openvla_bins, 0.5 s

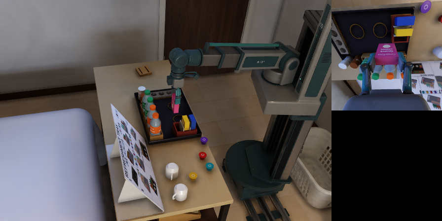R 49 -63 1653, -4 75 66, 23 65 -73, 54. Base. Camera 1225, 4 -75 -66

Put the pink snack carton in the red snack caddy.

137 168 127 128 128 128 138 128 128 128
